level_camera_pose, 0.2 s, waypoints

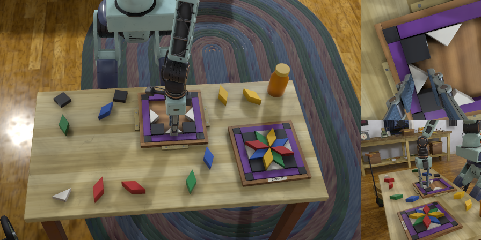R 35 1294 896, 0 100 -2, -9 2 100, 30. Base. Camera 1334, 4 81 58, 100 -4 0
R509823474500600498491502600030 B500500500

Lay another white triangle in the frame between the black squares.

R509824474500600497491503600045
